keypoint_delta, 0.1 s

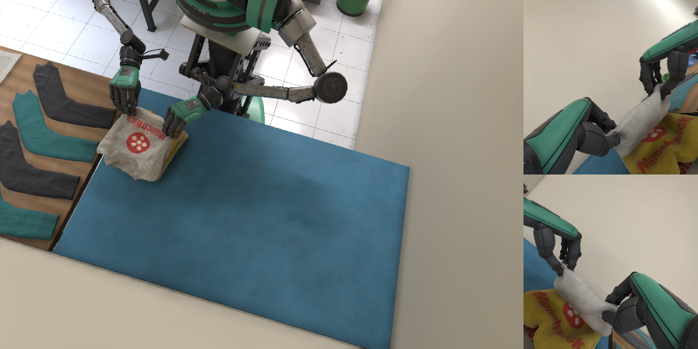R -333 886 534, -1 72 -70, -3 -70 -72, 3, tips 15 34 124, 21 52 126, 4 53 127, -13 48 122, -28 49 109. L -217 886 475, -54 72 -43, 57 69 45, 3, tips 16 -35 125, 21 -53 126, 3 -52 127, -12 -47 122, -28 -49 109. Base. Camera 1031, 8 93 35, 100 -9 0

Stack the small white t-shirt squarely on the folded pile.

R504511507499498498499504504t504529487i499480491m501489494r500499500l500500500 L504511507497497499502503503t502468485i498520492m502513493r500500500l500500500 B500500500
